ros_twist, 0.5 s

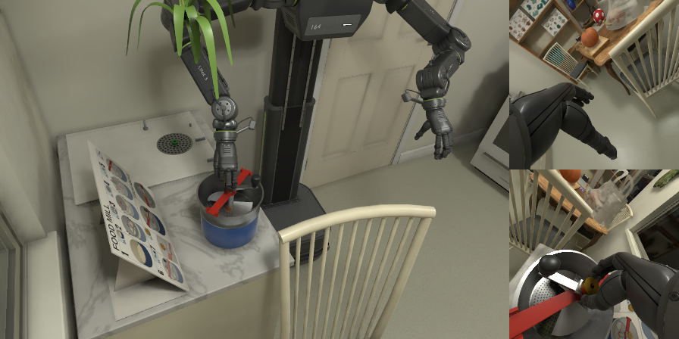R 462 -448 200, 0 -1 -100, 97 -22 0, 28, tips 13 19 105, 20 60 105, 5 60 105, -8 34 55, -18 33 50. L 533 159 257, 0 0 -100, -100 0 0, 81, tips 13 10 103, 18 -89 104, 3 -89 105, -11 -90 102, -24 -88 86. Base. Camera 1180 -668 898, -70 28 -65, 33 94 6

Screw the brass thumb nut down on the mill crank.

right_twist: {linear: {x: 0.002, y: -0.003, z: 0.000}, angular: {x: 0.00, y: 0.01, z: -0.71}}
right_gripper: {position: 0.009}
right_thumb: {thumb_x: 0.001, thumb_y: 0.021, thumb_z: -0.006}
right_index: {index_x: -0.001, index_y: -0.006, index_z: -0.003}
right_middle: {middle_x: 0.000, middle_y: -0.005, middle_z: -0.003}
right_ring: {ring_x: 0.000, ring_y: 0.000, ring_z: -0.006}
right_little: {little_x: 0.002, little_y: 0.001, little_z: -0.005}
left_twist: {linear: {x: 0.000, y: 0.000, z: 0.000}, angular: {x: 0.00, y: 0.00, z: 0.00}}
left_gripper: {position: 0.081}
left_thumb: {thumb_x: 0.000, thumb_y: 0.000, thumb_z: 0.000}
left_index: {index_x: 0.000, index_y: 0.000, index_z: 0.000}
left_middle: {middle_x: 0.000, middle_y: 0.000, middle_z: 0.000}
left_ring: {ring_x: 0.000, ring_y: 0.000, ring_z: 0.000}
left_little: {little_x: 0.000, little_y: 0.000, little_z: 0.000}
cmd_vel: {linear: {x: 0.000, y: 0.000}, angular: {z: 0.000}}
